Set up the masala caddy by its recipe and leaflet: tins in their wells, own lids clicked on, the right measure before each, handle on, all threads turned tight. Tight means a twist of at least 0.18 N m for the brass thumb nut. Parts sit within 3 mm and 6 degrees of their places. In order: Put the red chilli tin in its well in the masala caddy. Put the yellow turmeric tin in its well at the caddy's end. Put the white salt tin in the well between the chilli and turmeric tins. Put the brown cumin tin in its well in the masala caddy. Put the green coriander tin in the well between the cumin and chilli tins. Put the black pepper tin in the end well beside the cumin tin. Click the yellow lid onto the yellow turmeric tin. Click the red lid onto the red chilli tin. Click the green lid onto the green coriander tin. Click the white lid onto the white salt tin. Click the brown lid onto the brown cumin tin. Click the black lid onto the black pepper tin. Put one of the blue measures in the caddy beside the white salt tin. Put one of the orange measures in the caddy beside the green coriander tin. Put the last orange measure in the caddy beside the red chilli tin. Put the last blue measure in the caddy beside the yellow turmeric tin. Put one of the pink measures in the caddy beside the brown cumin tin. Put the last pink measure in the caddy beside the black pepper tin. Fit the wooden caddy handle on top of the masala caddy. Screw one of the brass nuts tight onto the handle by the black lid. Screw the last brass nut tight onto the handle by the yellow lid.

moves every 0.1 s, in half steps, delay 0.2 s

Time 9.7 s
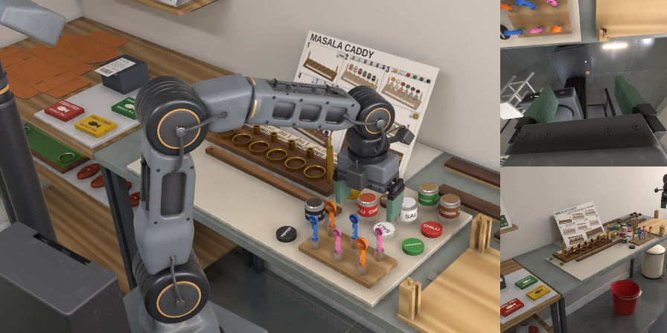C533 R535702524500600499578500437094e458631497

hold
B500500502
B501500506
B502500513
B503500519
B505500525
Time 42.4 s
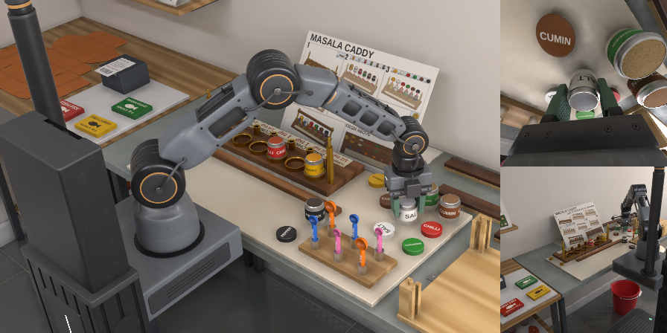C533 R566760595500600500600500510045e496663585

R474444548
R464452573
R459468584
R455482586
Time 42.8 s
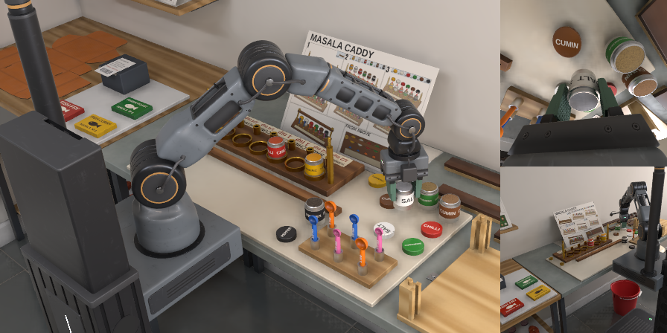C533 R563748603501600500600499510045e489656589

R454484587
R456484588
R453484589
R451484588
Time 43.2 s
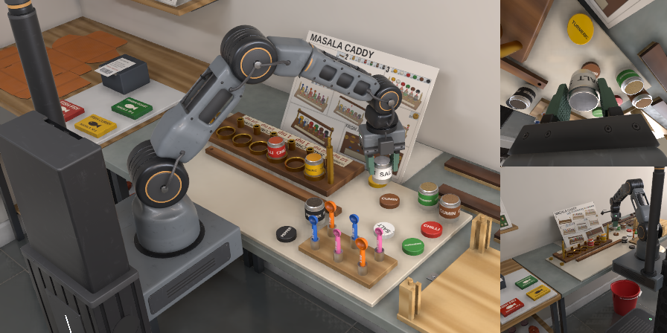C533 R553744622501600500600499510045e483652597

R447482583
R441484578
R434482574
R425482562
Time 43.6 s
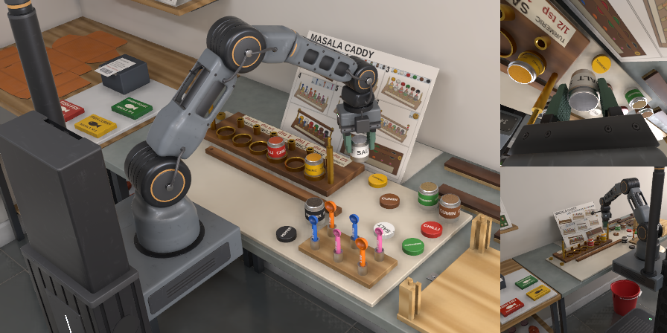C533 R541740641501600500600499510045e476649604

R416484547
R409488527
R402492508501500503500
R412514497
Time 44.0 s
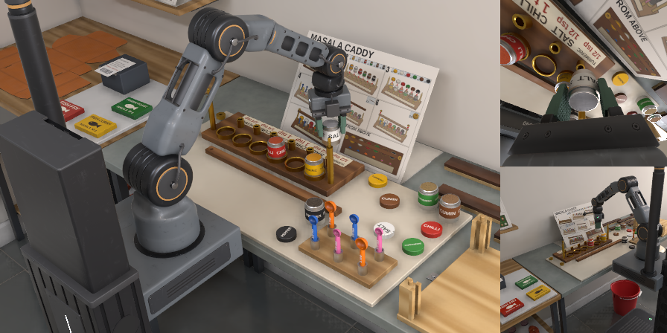C533 R524737654501600500600499510045e466644606

R432548496
R458562498
R482552497
R497534498
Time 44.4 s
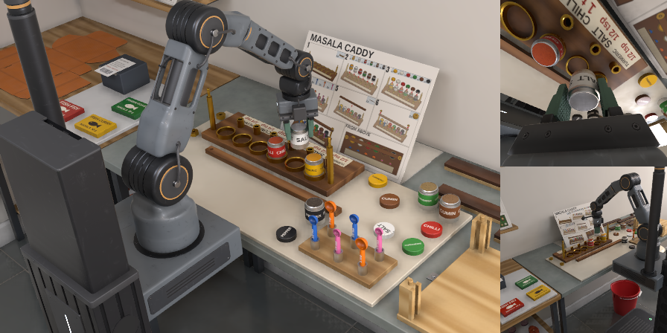C533 R507743654500600500599500510045e461641606

hold
R500502500
hold
hold
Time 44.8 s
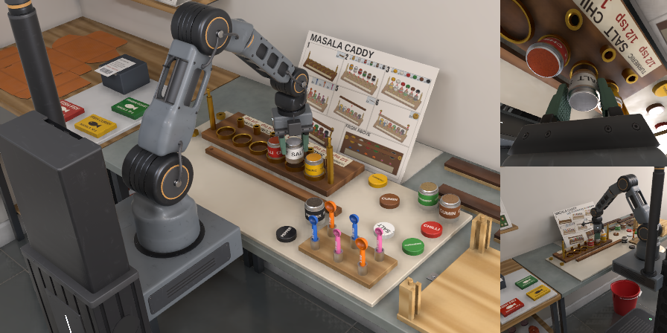C533 R505749653500600500600500510045e462643608

hold
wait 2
R502506501
R502514501
R503518499
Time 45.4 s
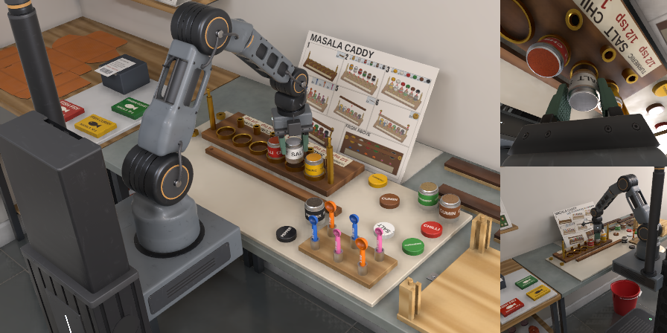C533 R505750653500600500599500510045e462643608

R501518498
R500516500
R500512500
R500508500
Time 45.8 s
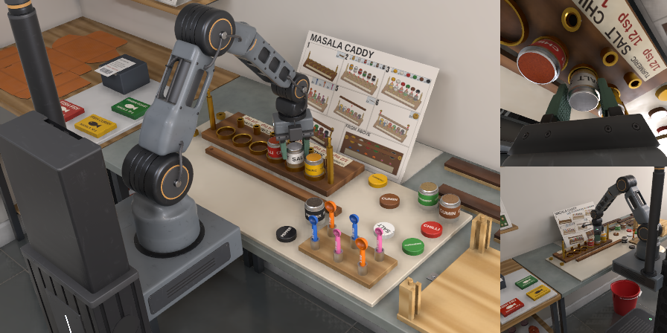C533 R506754653500600500599500510045e464645610

hold
hold
R500500500500500500510
hold
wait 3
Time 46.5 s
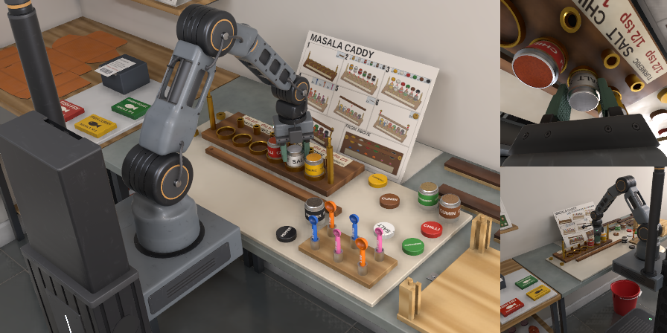C533 R506755653500600500599500510046e464645610

hold
hold
hold
R500472500
R508446498
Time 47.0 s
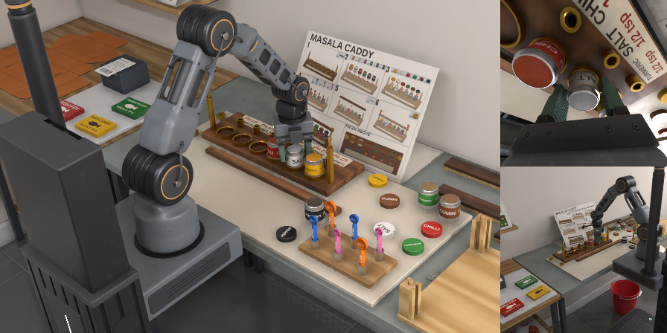C533 R506755653500600500599500510055e464645610

R539446493
R574464485
R597482482500502500500
R604498480
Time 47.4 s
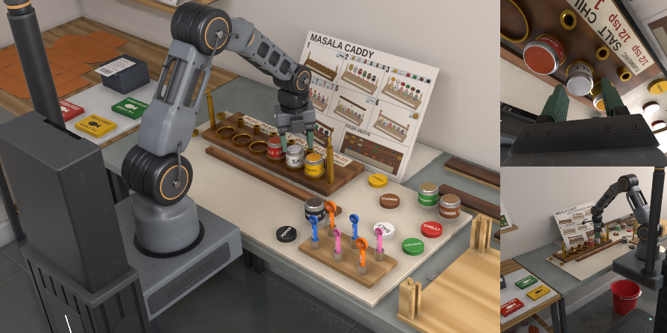C533 R514744652500600500599500510055e465643606

R605504478
R606506476
R605504471499502497500
R600504465
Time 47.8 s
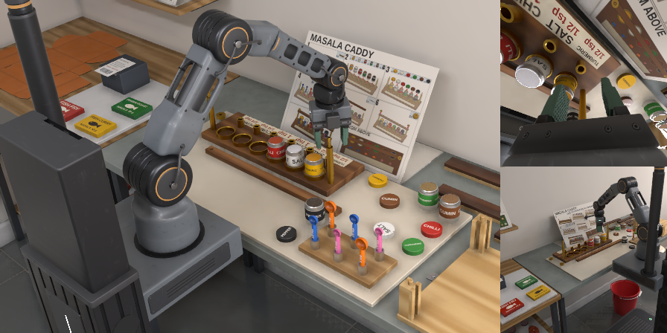C533 R537744647499600500600501509055e477652607

R595504454500502500500
R594506446500502500500
R588506437
R579504428
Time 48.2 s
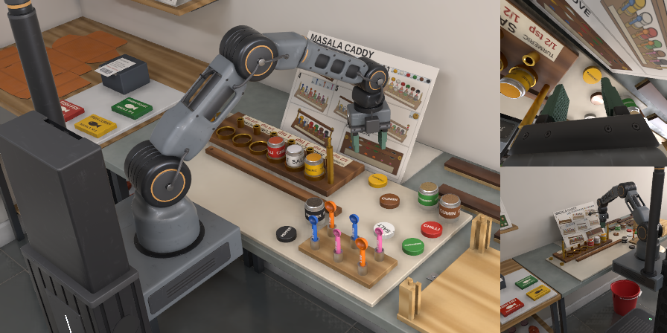C533 R556745639499600500600501508055e489662604

R572502421501502498500
R564504418
R559504415498502499500
R557504411498502499500
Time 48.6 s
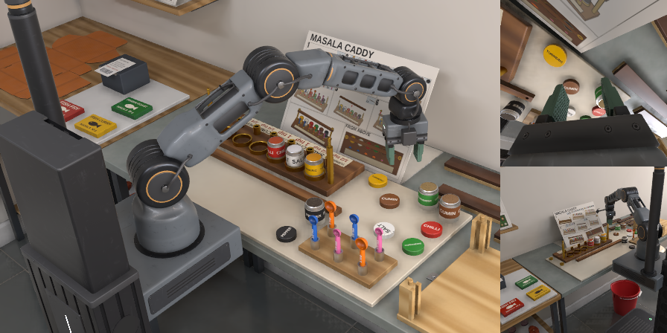C533 R575746620499600501600500506055e498671596

R556504410
R552506414
R538512439
R521518466
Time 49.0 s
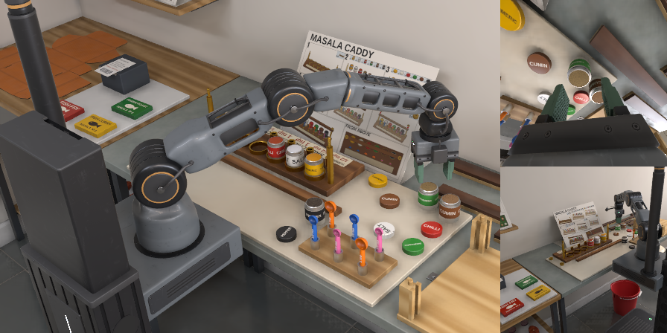C533 R586747602500600500600500506055e506683587

R510514485498502499500
hold
hold
hold
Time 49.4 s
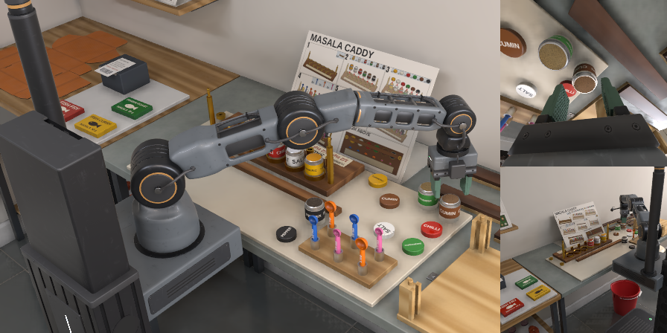C533 R591750595500600500600500505055e508689585

hold
hold
hold
R501516498
R499532497
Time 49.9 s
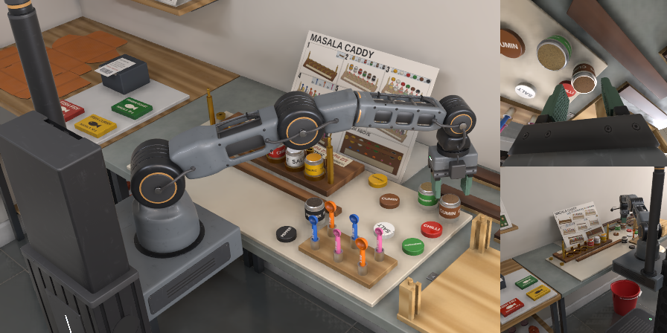C533 R591750595500600500600500505055e508689585

R499536497
R501534498
R500528500
R500522500
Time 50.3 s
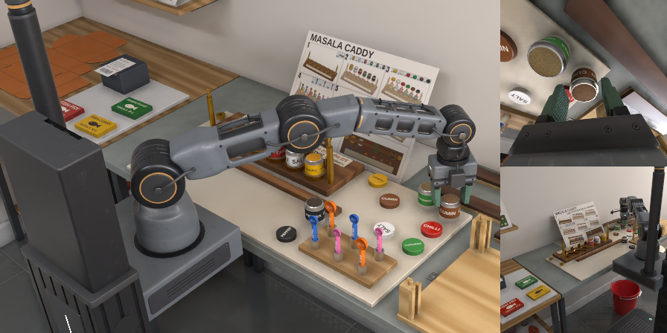C533 R591757595500600500600500505055e508692585

R500512500
hold
hold
hold
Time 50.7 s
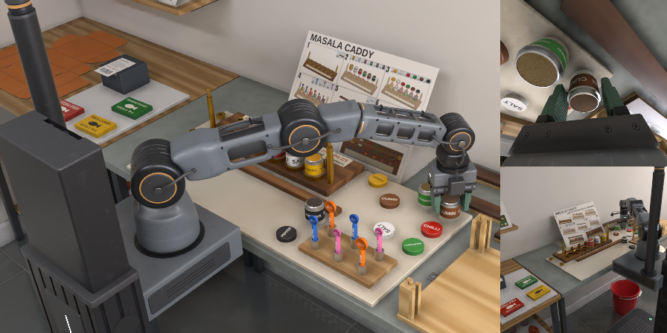C533 R591760595500600500600500505055e509693585

R500500500500500500460
R500500500500500500460
R500500500500500500460
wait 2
R500498500500500500460
R500498500500500500490
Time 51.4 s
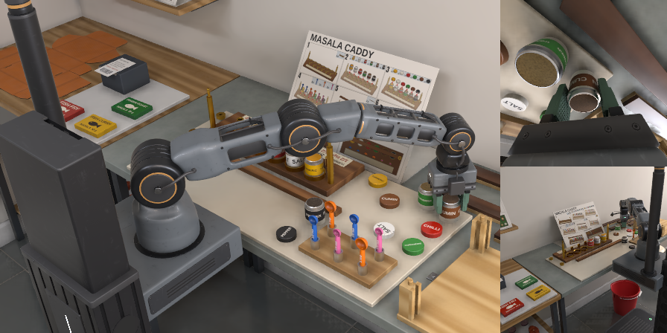C533 R591760595500600500600500505045e509693585

R500498500500500500490
R500484500500500500490
R500458500
R495432507
R487414515
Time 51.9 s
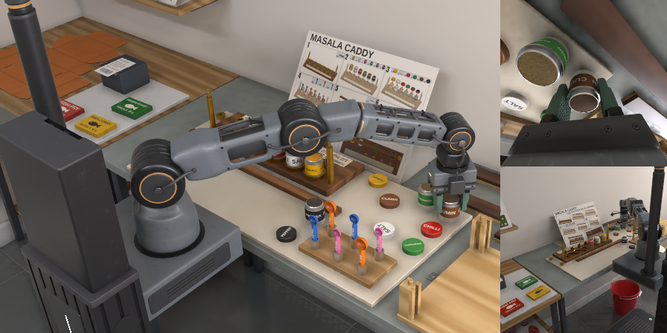C533 R591757595500600500600500505045e508691585

R470420536
R449448560
R434476574
R431494579
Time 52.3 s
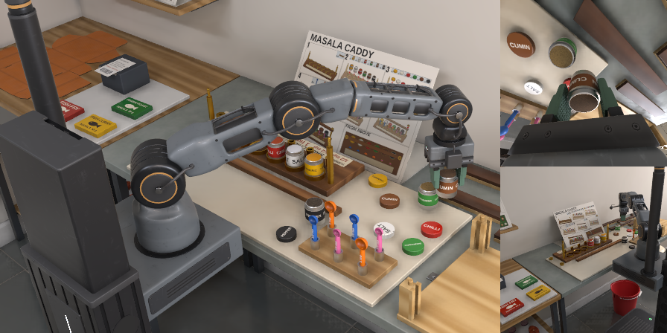C533 R584740603500600500600500505045e502675589

R430500580502500501500
R429502582
R430502580
R431502581
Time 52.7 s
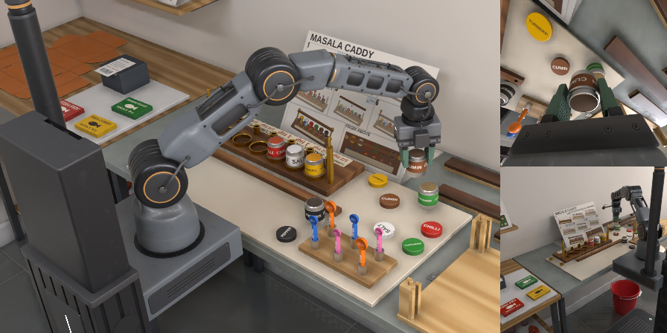C533 R569740621500600500600500505045e493662596

R431502581
R430502580
R430502580
R430502580
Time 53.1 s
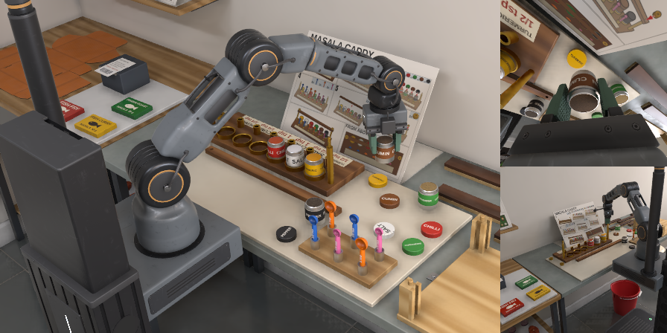C533 R553741639500600500600500505045e484656603

R430502580
R430502580
R429502577
R425500577
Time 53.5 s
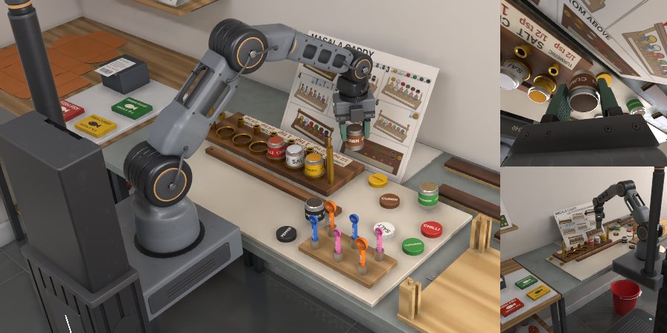C533 R538741656501600500600500505045e477654611

R421502575
R419502571
R417502564
R411502558
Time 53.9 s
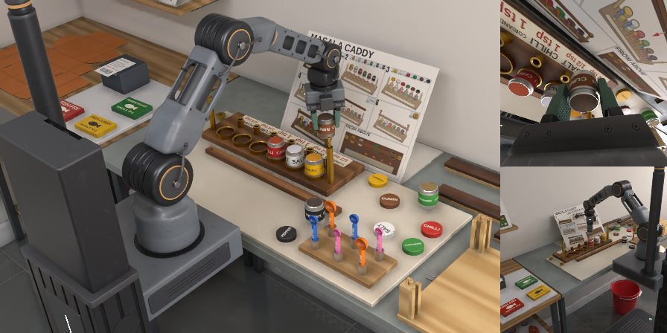C533 R520742673501600500600499505045e470653617

R405502549
R401502541
R398502531
R396502520501500503500
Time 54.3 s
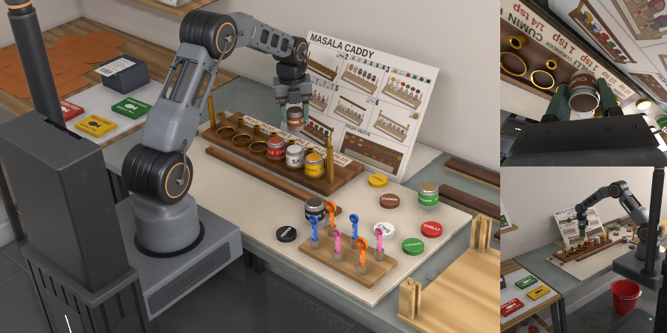C533 R500742684501600500600499505045e460651622

R398504514
R399510512
R420520510
R458532505
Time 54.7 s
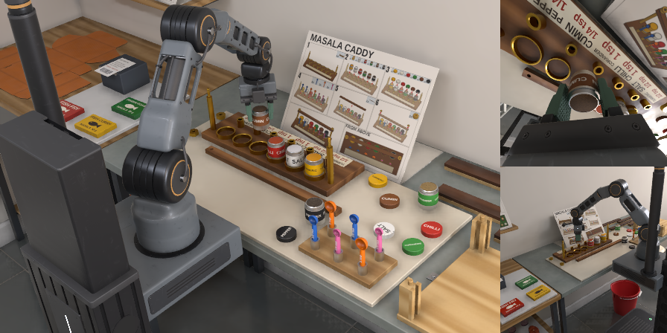C533 R480743688500600500600500505045e450647622

R484530501
R496514499
R500502500
hold
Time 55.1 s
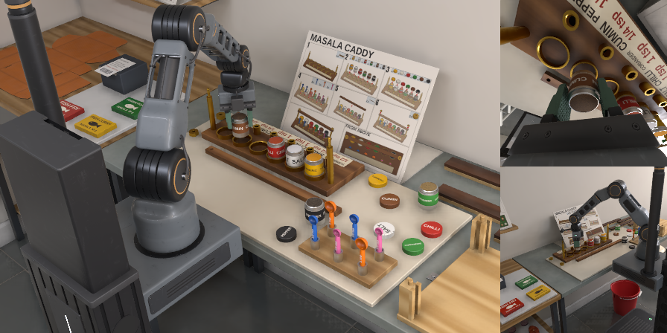C533 R471749689500600500600500505045e449649625

hold
hold
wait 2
R502508501
R504516501
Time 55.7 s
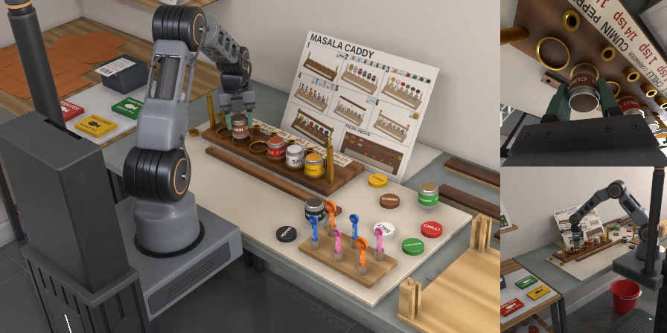C533 R471749689500600500600500505045e449649625

R503520499
R500518500
R500518500
R500516500
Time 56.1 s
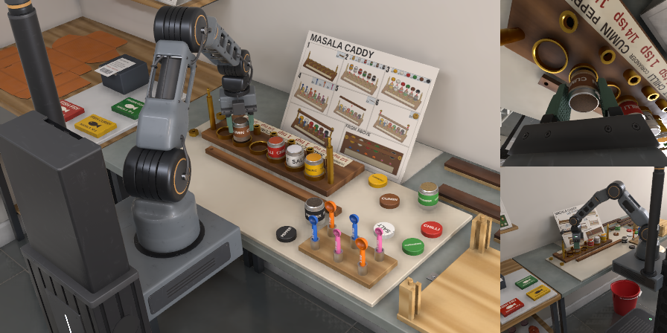C533 R471753689500600500600500505045e450650627

hold
R500502500
hold
hold
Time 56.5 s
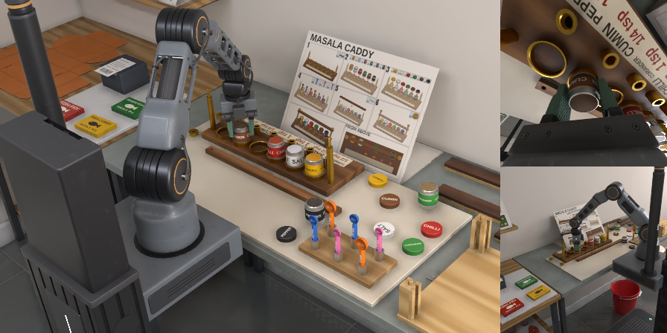C533 R471755689500600500600500505045e450651627

R500502500500500500510
hold
hold
hold
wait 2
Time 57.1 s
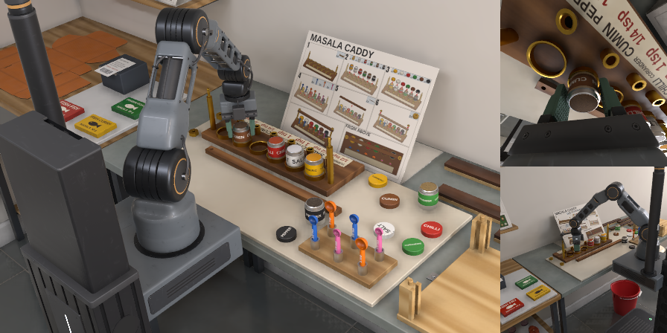C533 R471755689500600500600500505055e450651628

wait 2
R500474500
R507448497
R531446483
R562462467
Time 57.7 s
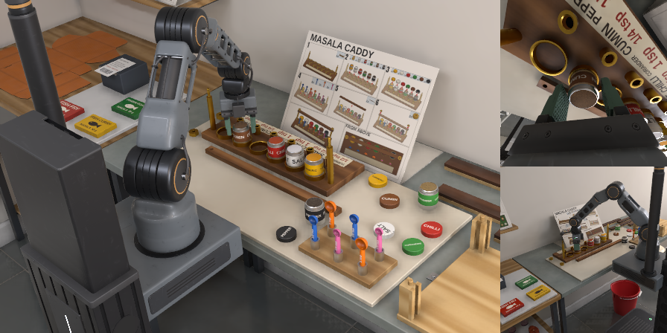C533 R473748688500600500600500505055e449649625

R582478459
R588494454
R591502453
R592504455
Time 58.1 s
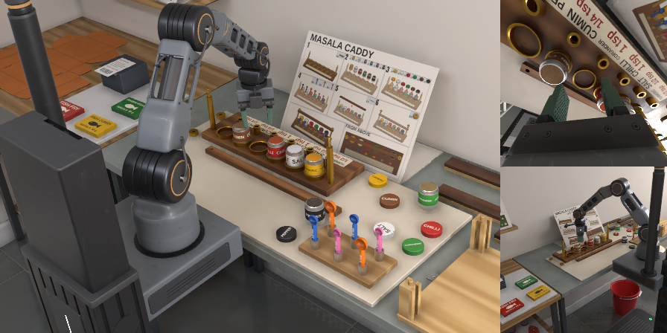C533 R490744679500600500600500505055e455646619

R594502453
R590502451
R589502450
R590502448
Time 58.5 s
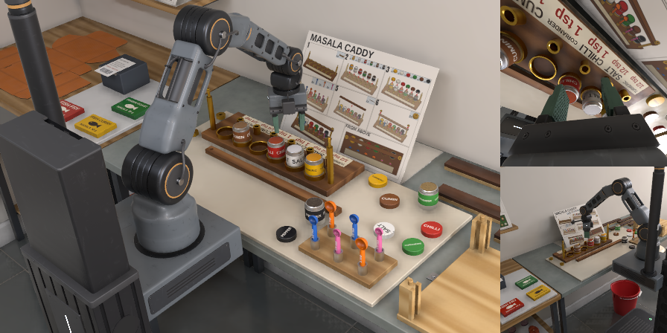C533 R508745670499600500600501505055e464648615

R588502444
R584502442
R583502441
R582502438499500497500
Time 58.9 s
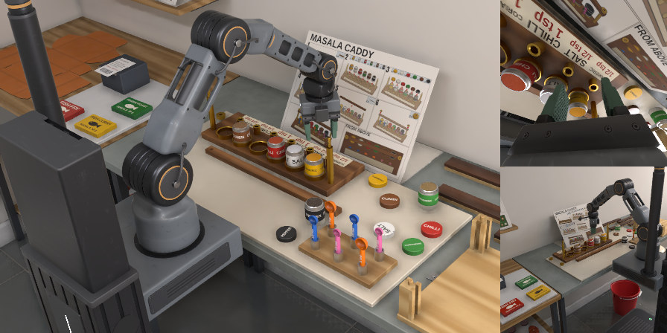C533 R530745656499600500600501505055e473651611

R581502437
R577502434
R576502433
R575504430
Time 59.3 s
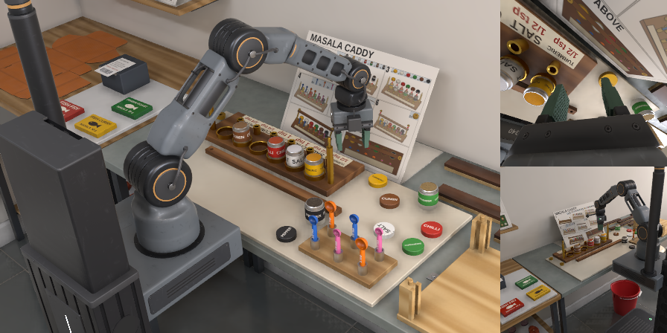C533 R548746641500600500600500505055e482655606

R572502428
R572502428
R570502427
R570502427
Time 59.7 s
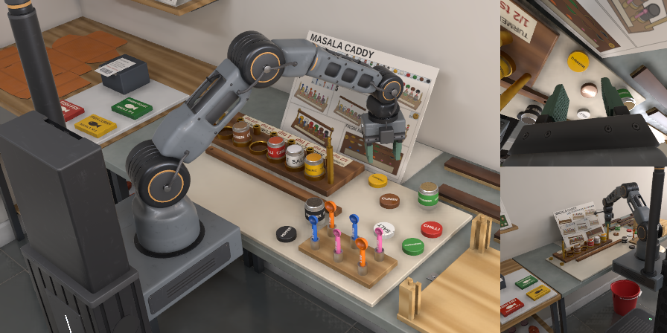C533 R564746625500600500600500505055e491661599

R569502429
R566504434
R549512451
R527518472
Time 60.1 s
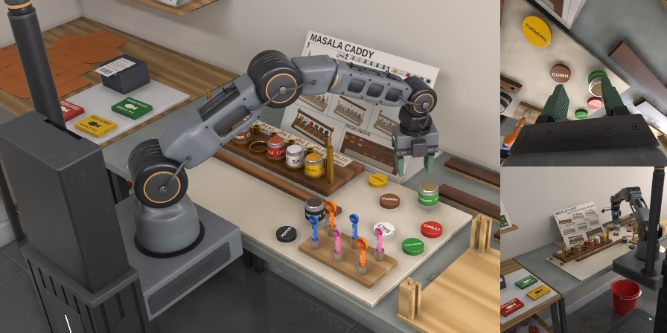C533 R579747610500600500600500505055e499671592

R511512488
R504504498
hold
hold
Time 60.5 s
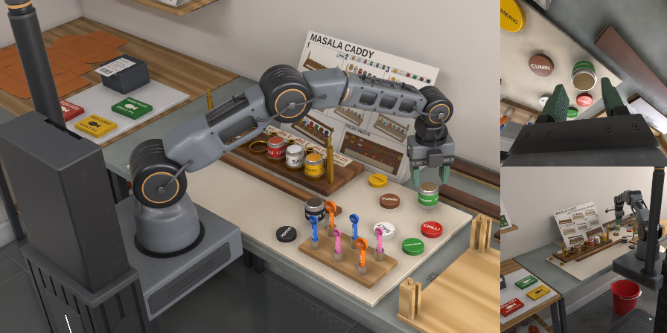C533 R581749608500600500600500505055e502675591

hold
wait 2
R501516503
R501532503
R501538503
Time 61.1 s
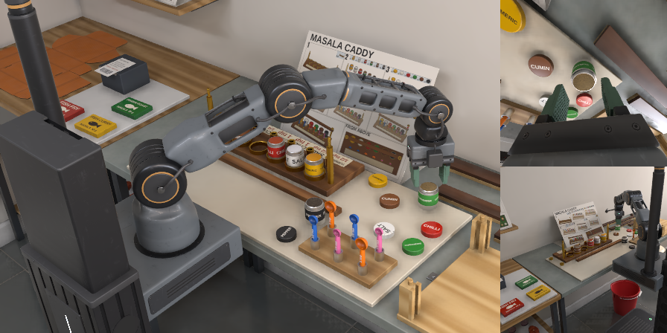C533 R581751608500600500600500505055e502676591

R501534503
R500530500
R500522500
R500512500
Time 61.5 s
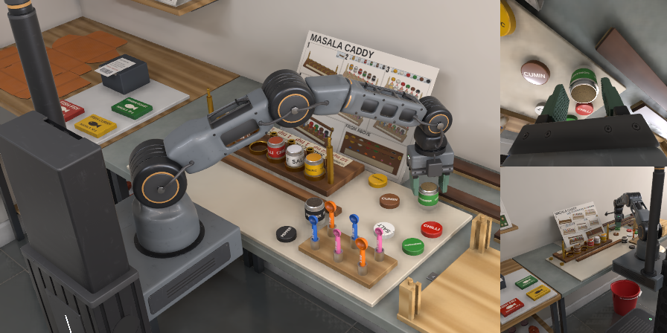C533 R581758608500600500600500505055e504680592

R500504500
hold
hold
R500500500500500500460
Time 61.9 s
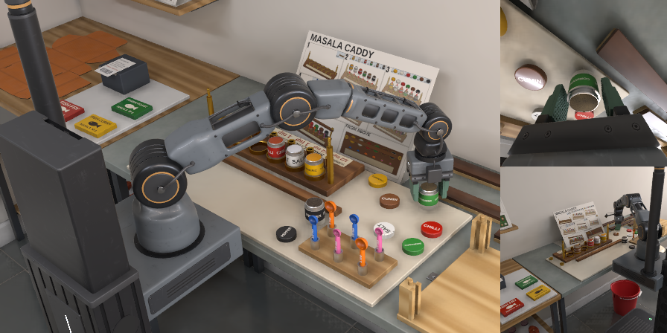C533 R581760608500600500600500505055e504680592

R500500500500500500460
R500500500500500500460
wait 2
R500500500500500500460
R500500500500500500490
R500500500500500500490
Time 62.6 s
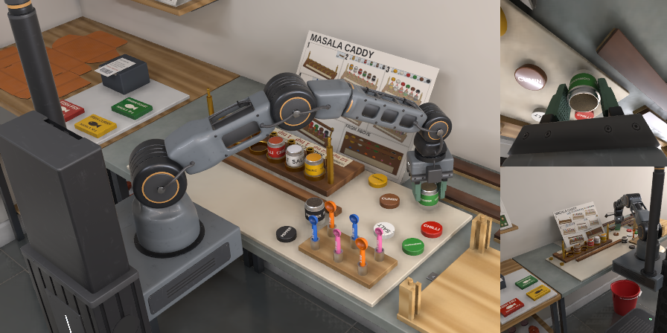C533 R581760608500600500600500505045e504680592

R499496502500500500490
R488482511
R474468523
R452466545
R432472563500498500500
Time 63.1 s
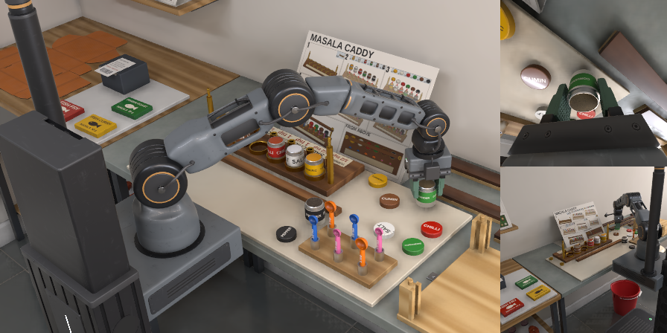C533 R577756612500600500600500505045e502676593

R423474568
R422474570
R422476570
R422476570501498503500
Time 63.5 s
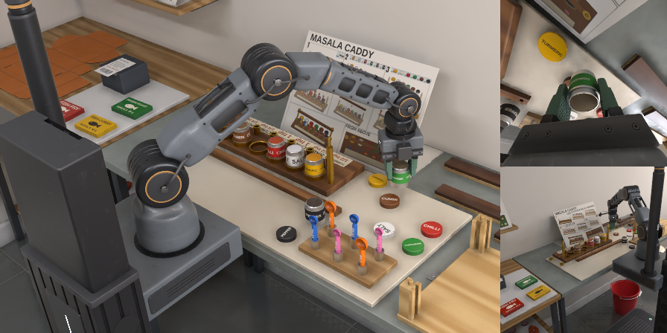C533 R563751625501600500600499506045e492662599

R423476568
R423476568
R422476570
R423476568500498500500
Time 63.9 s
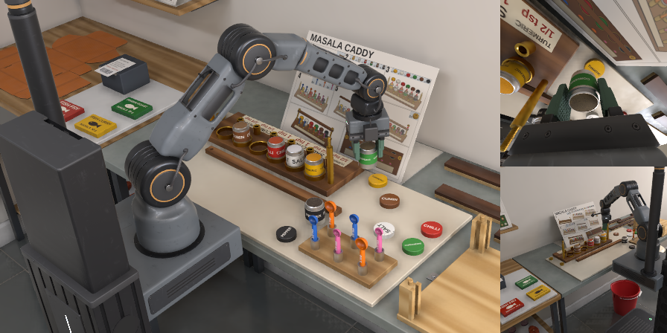C533 R543745643500600500600500507045e481654604

R423476568
R422476567
R418476565
R417476559501498503500
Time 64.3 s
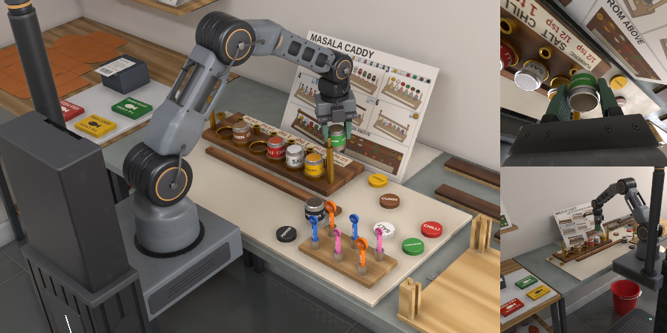C533 R528740656501600500600499508045e471648609

R414476557
R412476553
R406476547500498500500
R403480538
